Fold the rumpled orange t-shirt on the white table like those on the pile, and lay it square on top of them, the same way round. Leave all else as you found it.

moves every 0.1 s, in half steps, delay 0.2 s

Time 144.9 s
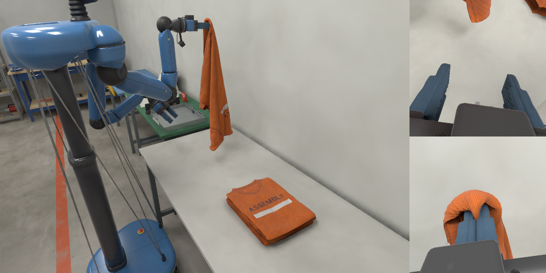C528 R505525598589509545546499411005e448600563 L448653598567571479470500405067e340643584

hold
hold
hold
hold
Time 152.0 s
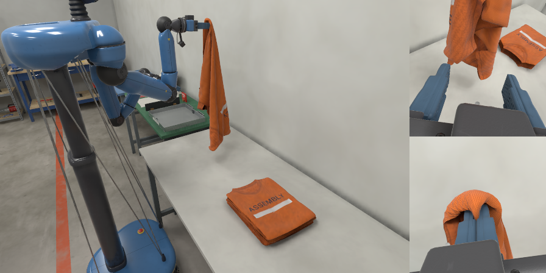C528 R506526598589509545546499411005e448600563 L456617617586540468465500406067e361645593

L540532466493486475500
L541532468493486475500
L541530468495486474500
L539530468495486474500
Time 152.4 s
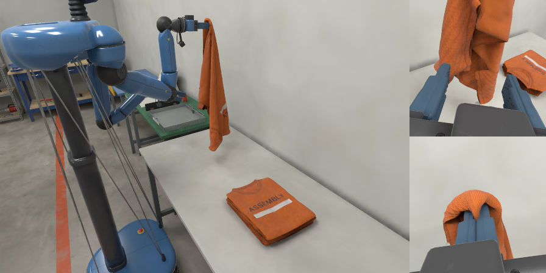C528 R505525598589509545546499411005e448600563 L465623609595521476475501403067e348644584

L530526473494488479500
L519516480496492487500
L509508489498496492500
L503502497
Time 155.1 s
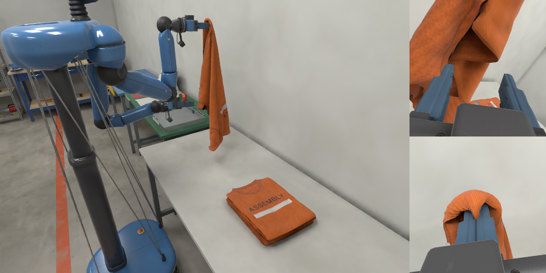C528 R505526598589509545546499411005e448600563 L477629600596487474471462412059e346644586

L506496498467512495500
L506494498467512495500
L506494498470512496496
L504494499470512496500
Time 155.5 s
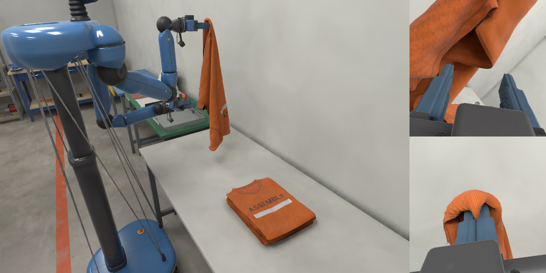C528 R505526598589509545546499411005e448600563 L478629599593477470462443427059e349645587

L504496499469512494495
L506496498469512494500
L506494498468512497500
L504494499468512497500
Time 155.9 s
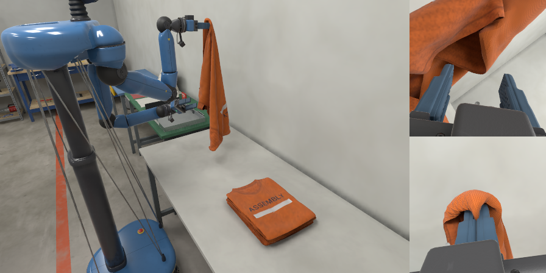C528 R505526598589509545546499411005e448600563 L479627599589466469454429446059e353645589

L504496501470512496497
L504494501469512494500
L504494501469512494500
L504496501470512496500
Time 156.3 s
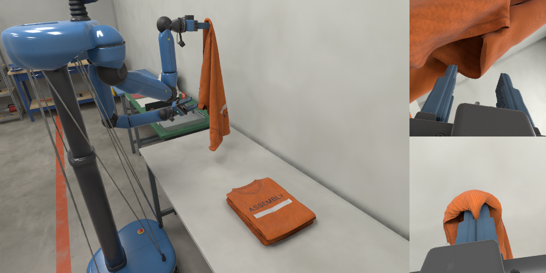C528 R505526598589509545546499411005e448600563 L481627599585456470448420469051e356645590

L506496500470512496497
L506494500467512495500
L504494499470510496500
L502496501476508496500
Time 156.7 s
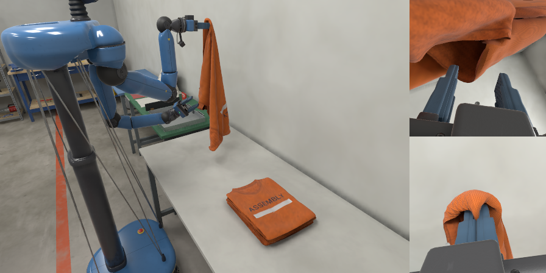C528 R505526598589509545546499411005e448600563 L482626599581447474444418494048e359645591

L502498501482506497500
L502498499491504498500
hold
hold
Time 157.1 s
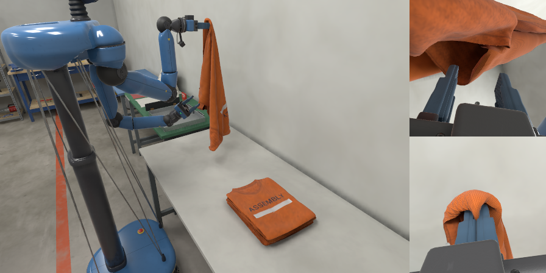C528 R505526598589509545546499411005e448600563 L483625599577440480442420514048e361645592

L510492497
L522482496
L536472494
L543466492
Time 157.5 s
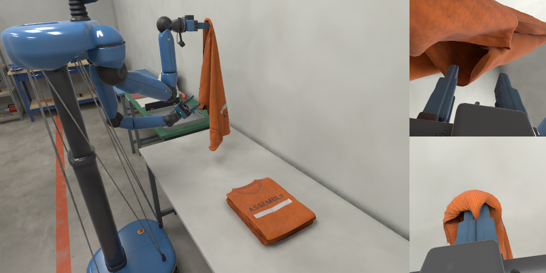C528 R505526598589509545546499411005e448600563 L484624599577440480442420515048e362645592

L537470491
L527478494
L513488496
hold
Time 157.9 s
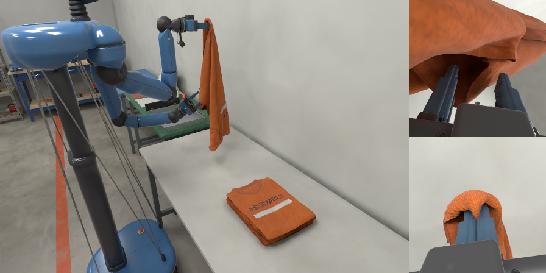C528 R506526598589509545546499411005e448600563 L492618598577440480442420515048e369644593

hold
L498500501498500501500
hold
hold
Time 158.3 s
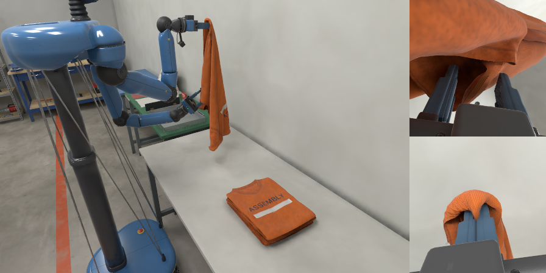C528 R505526598589509545546499411005e448600563 L494616597577440480442420515048e370644593

hold
hold
hold
hold
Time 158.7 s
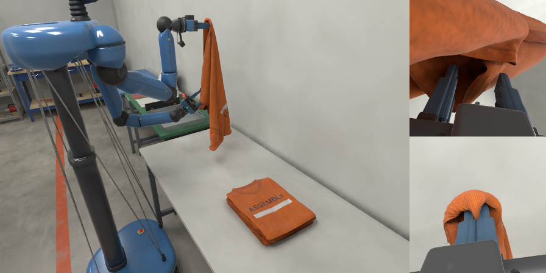C528 R506526598589509545546499411005e448600563 L494616597577440480442420516048e370644593

L499498498500500500460
L499498498500500500460
L500500500500500500460
L498500501
L498498501500500500463
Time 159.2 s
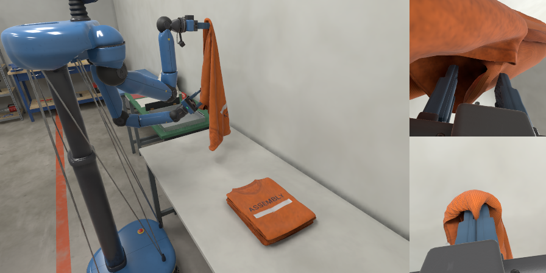C528 R505526598589509545546499411005e448600563 L494616597577440480442420516045e370644593

hold
hold
hold
hold
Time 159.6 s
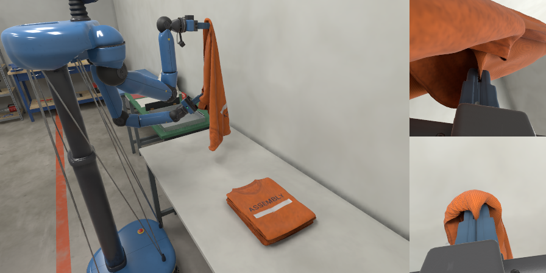C528 R505526598589509545546499411005e448600563 L494616597577440480442420516003e370644593

hold
hold
hold
hold
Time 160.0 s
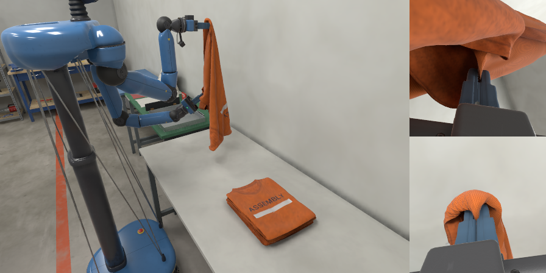C528 R505526598589509545546499411005e448600563 L494616597577440480442420516003e370644593

hold
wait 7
R504498501504502501500 L496496499505498503500
R509498504507502502500 L492492500511496503500
R514498506510502505500 L485486500516494506500
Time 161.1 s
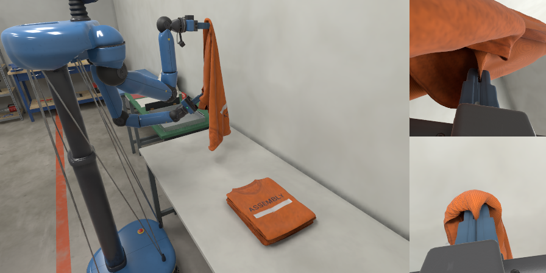C528 R505526598589509545546499411005e448600563 L494616597577440480442420516003e370644593

R517498508512502507500 L482482501519492507500
R519498507514504506500 L482482501521490507500
R519498507514504506500 L482480501523492506500
R519498509514504506500 L480478502523492508500
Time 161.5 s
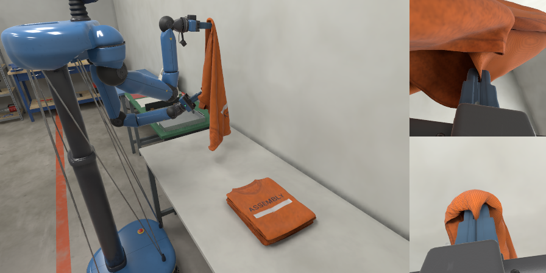C528 R509525599589509545544507411005e450599562 L491614597581446477445417504003e366645593

R520498511512504507500 L481478506523490508500
R519498509512502507500 L483478505521490507500
R519500509514502506500 L483476505521492507500
R519500509514504506500 L483476507521492508500
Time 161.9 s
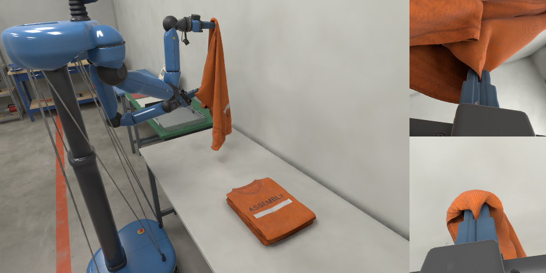C528 R513525601590509543541519411005e451598562 L487609598585455474450415485003e360645591

R520500511514504506500 L483474507523490508500
R520498511514504506500 L484474509523490506500
R520498511512502507500 L482474509521490507500
R520498511512502507500 L484472509521492508500
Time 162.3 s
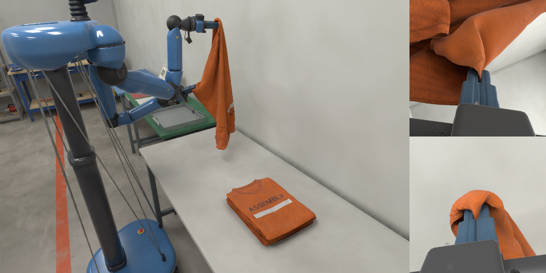C528 R518526604590509542537530412005e453597562 L483604600589464474456416468003e357645591

R522498510514504506500 L484472509523492508500
R522498510517504508500 L484472511523494506500
R520500511519504509500 L484470511522500504500
R520500513522504510500 L486468510524502504500
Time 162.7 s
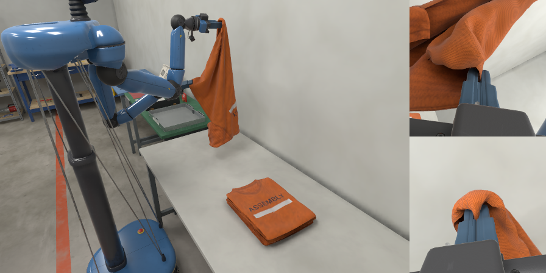C528 R523525606591510541534541415005e455595562 L480598602593473474464421451003e357645590

R520500513522506510500 L484468511526502503500
R520500513522506510500 L484468511524502504500
R520498513521504508500 L485466513524502504500
R522498512521504508500 L483464513524502504500
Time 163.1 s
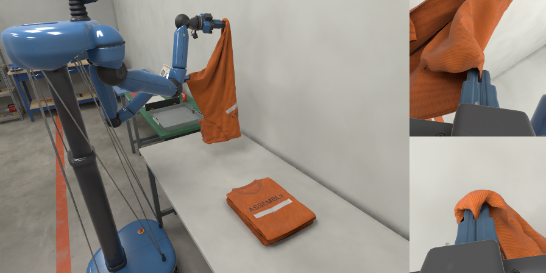C528 R528526609591511539527556422005e456593562 L476591605594481470466430438003e361645592

R522500512522506510500 L483462513524502504500
R520500513522506510500 L484462515526502505500
R521500515522504510500 L484462515526502505500
R521500515522504510500 L484462517524502504500
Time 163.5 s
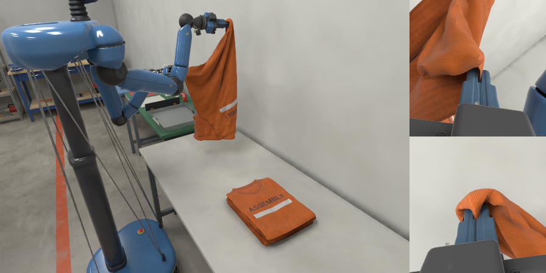C528 R533526612592511537519570431005e458591562 L473584608593489466467441426003e368644597

R521500515522506510500 L484462517524502504500
R521500515521506508500 L482460518524502504500
R521500515521504508500 L483458520524502504500
R521502515522504510500 L483456521524502504500
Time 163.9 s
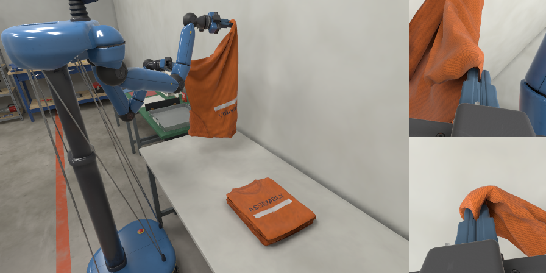C528 R538526616593513535510582443005e459588563 L469576611593499464467455417003e378642606

R521502517522504510500 L485456521524502505500
R521500517522506510500 L485456521524502505500
R521500517522506510500 L484454523526504503500
R521500517521504508500 L484454523526504503500
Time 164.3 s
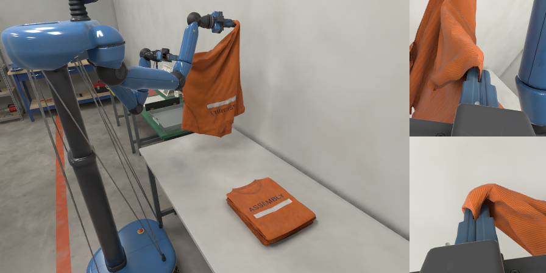C528 R543527619593514534502590457005e461584563 L466566616592509463467470410003e389635618

R521502517521504508500 L484452525524502504500
R521502517522506510500 L484452525524502504500
R521500515522506510500 L486452523524502504500
R516500514517504508500 L489460520520502503500
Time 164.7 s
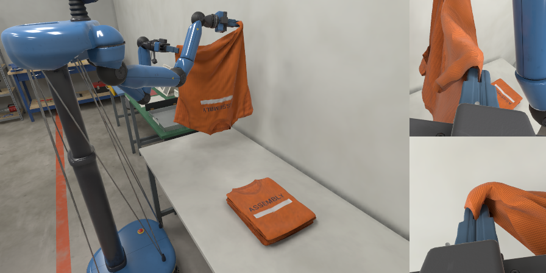C528 R548527623593515533494596473005e462580564 L463556622591518464466487407003e399624633

R511500509512502505500 L492472515513502502500
R505500503507500502500 L494486508506500500500
R502498499 L496494501
R499498498
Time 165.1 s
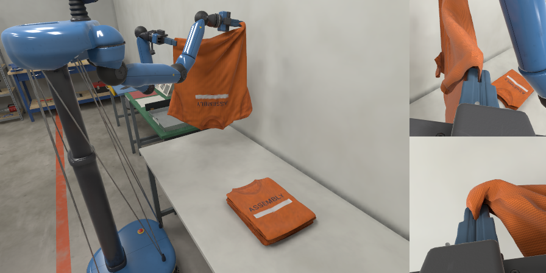C528 R552528626593517532487598486005e463576564 L460548627590526465464499407003e404612643

hold
hold
hold
hold
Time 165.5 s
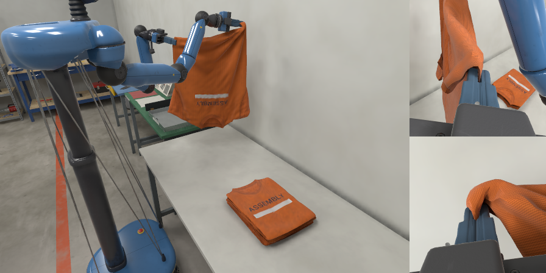C528 R552528626593517533487598487005e463576564 L460547627590526466465500406003e404612644

hold
hold
hold
hold
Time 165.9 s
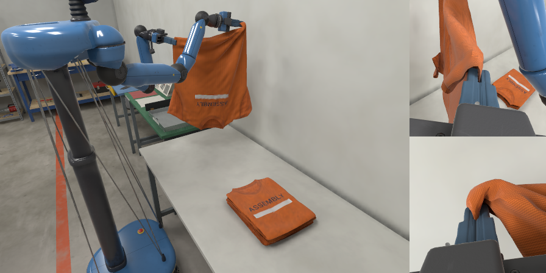C528 R552528627593517533487598486005e463576564 L460547627590526466465500406003e404612644

hold
hold
hold
hold
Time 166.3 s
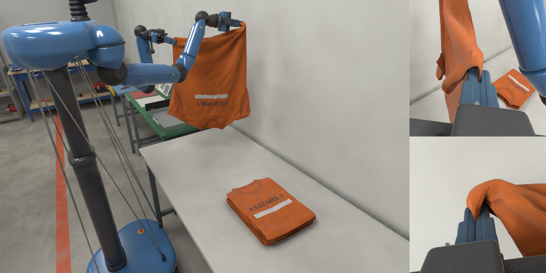C528 R552528626593517533487598486005e463576564 L460547627590526466465500406003e404612644

hold
hold
hold
hold
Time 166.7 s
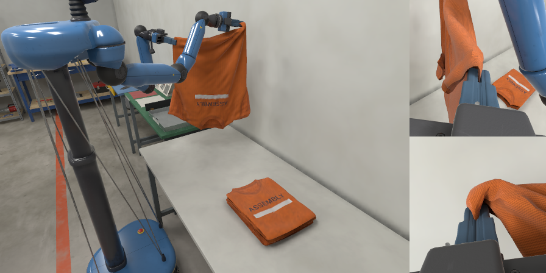C528 R552528626593517533487598486005e463576564 L460547627590526466465500406003e404612644

hold
hold
hold
hold
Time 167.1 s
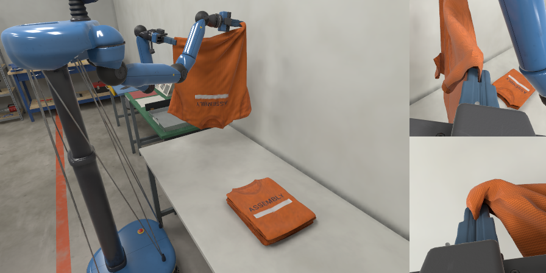C528 R552528626593517533487598486005e463576564 L460547627590526466465500406003e404612644

hold
hold
hold
hold
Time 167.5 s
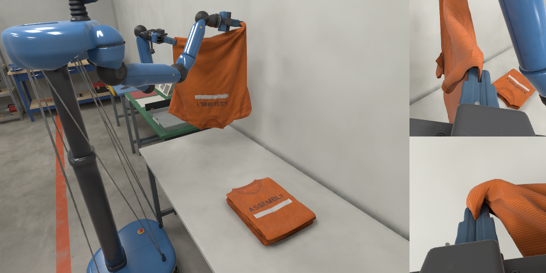C528 R552528626593517533487598486005e463576564 L460547627590526466465500406003e404612644

hold
hold
hold
hold
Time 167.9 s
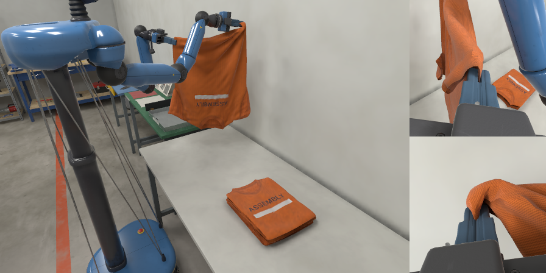C528 R552528626593517533487598486005e463576564 L460547627590526466465500406003e404612644

hold
hold
hold
hold
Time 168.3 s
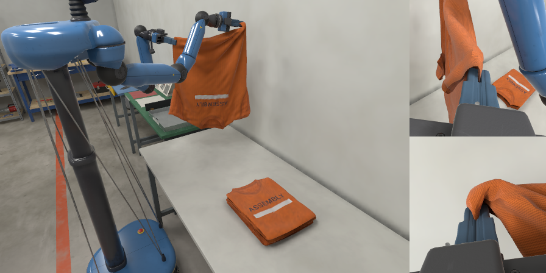C528 R552528626593517533487598486005e463576564 L460547627590526466465500406003e404612644

hold
hold
hold
hold
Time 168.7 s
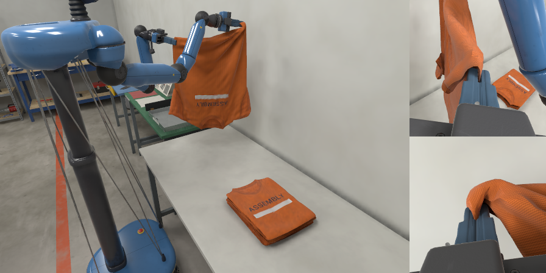C528 R552528626593517533487598486005e463576564 L460547627590526466465500406003e404612644

B500499504
B499498515
B499496530
B498495544
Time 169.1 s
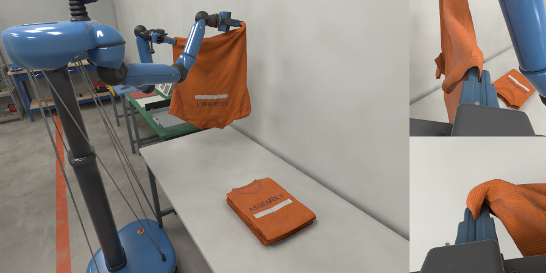C528 R552528627593517533487598486005e463576565 L460547627591526466465500406003e404612644

B498494555
B497493563
B497492569
B497492570
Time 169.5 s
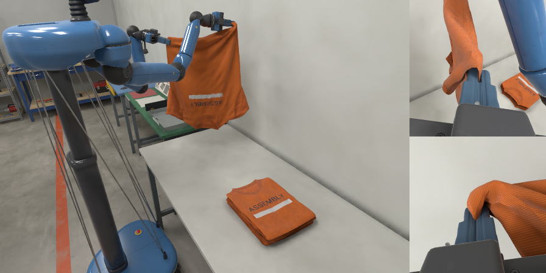C528 R540528647588517544489598485005e459576574 L448547636594526478477500403003e390612646

B498492569
B498492565
B498493557
B498495546
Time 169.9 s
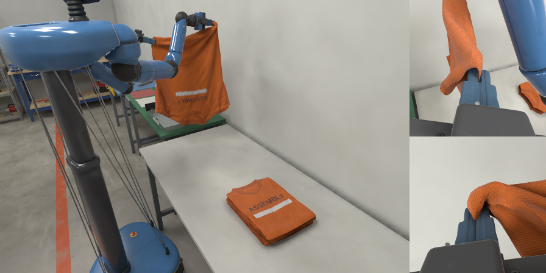C528 R511528678577517562492598483005e449576590 L424547648597526498498500400003e366612645

B499497532
B499498517
hold
hold
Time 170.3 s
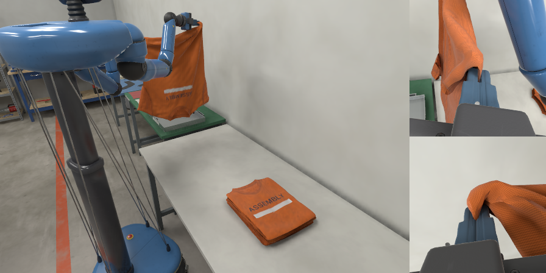C528 R490528695567517572495598482005e440576599 L408547652596526512512500401003e351612641

hold
hold
hold
hold
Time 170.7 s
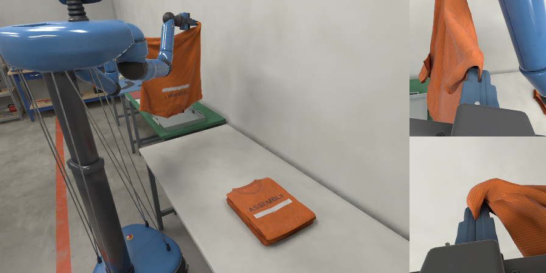C528 R489528696566517573495598482005e440576599 L407547652596526513513500401003e350612641

hold
hold
R501500498 L501500498
R501508498e500510500 L501508498e500510500
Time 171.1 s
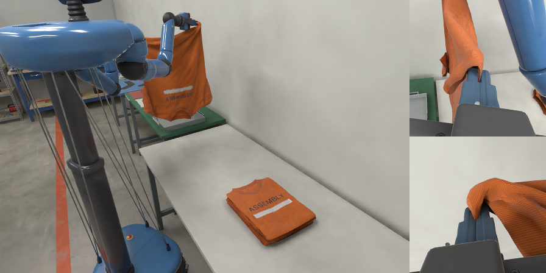C528 R488528696566517573495598482005e440576599 L407547652596526513513500401003e350612641

R502522499e500522500 L499522498e500524500
R500536500e500536500 L500536500e500536500
R498546501e499546498 L499546502e499546496
R498548501e499548498 L498548501e498548494
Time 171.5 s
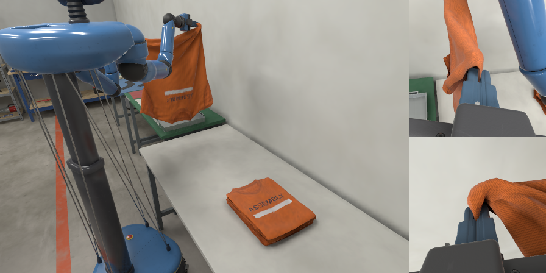C528 R489530696566517573495598482005e440578599 L407550652596526513513500401003e350615641

R500544500e499544498 L499546498e498546494
R499536498e500538500 L499538498e500540500
R501534496e500538500 L499536498e501536502
R499534498e500538500 L499536498e501536502
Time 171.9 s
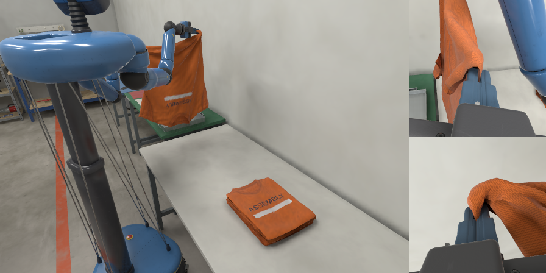C528 R489541696566517573495598482005e440588599 L407561653596526513513500401003e350625639

R499540498e500540500 L499540498e500540500
R500538500e500540500 L500538500e501538502
R500538500e500540500 L500538500e501540502
R499538498e500540500 L499540498e500540500
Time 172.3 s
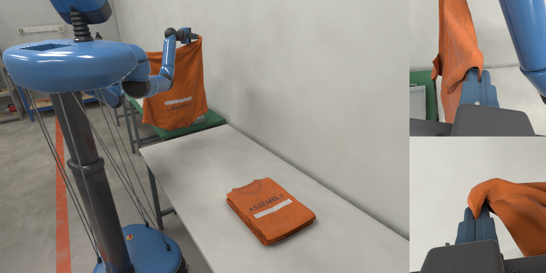C528 R489549696566517573495598482005e440597599 L407569652596526513513500401003e350634639

R499538498e500538500 L499538498e501538502
R499526498e501530502 L499526498e501528510
R499512498e501516502 L499514498e501516510
hold
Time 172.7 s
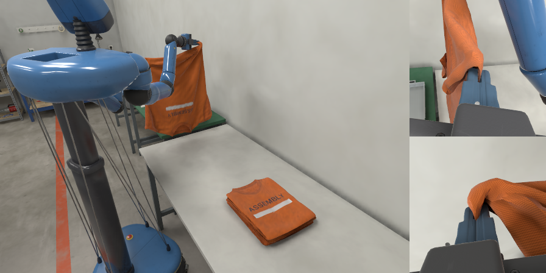C528 R489558696566517573495598482005e440606599 L407578652596526513513500401003e350643640

hold
hold
hold
hold
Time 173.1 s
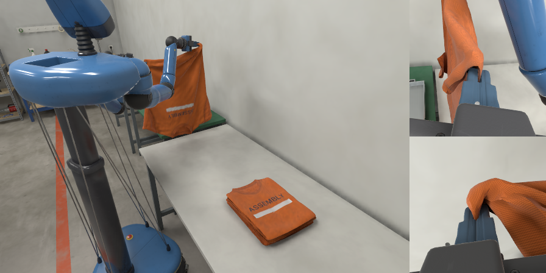C528 R489560696566517573495598482005e440608599 L407580652596526513513500401003e350644641

hold
hold
hold
hold
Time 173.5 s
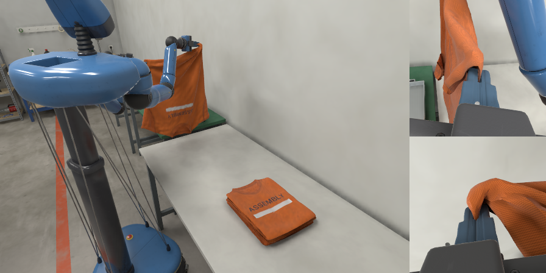C528 R489560696566517573495598482005e440608599 L407580652596526513513500401003e350644641

hold
hold
hold
hold
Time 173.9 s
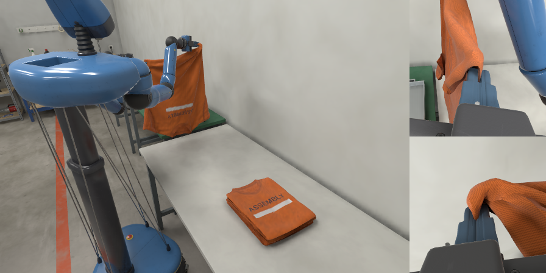C528 R489560696566517573495598482005e440608599 L407580652596526513513500401003e350645641

hold
hold
hold
hold
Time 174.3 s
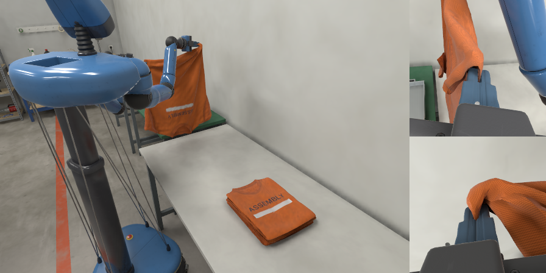C528 R489560696566517573495598482005e440608599 L407580652596526513513500401003e350645641

hold
hold
hold
hold
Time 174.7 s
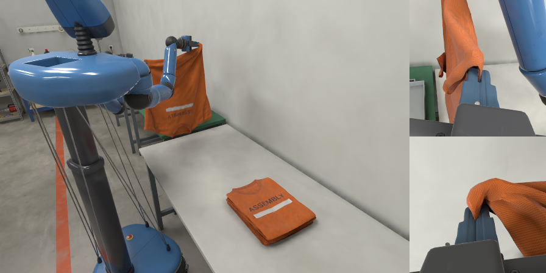C528 R489560696566517573495598482005e440608599 L407580652596526513513500401003e350645641

hold
hold
hold
hold
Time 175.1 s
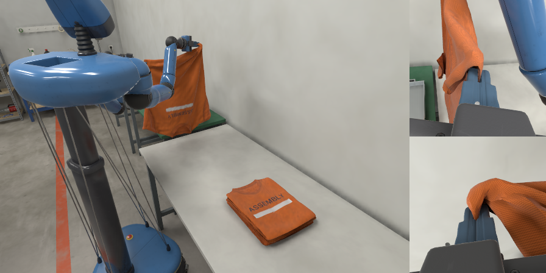C528 R489560696566517573495598482005e440608599 L407580652596526513513500401003e350645641

hold
hold
hold
hold
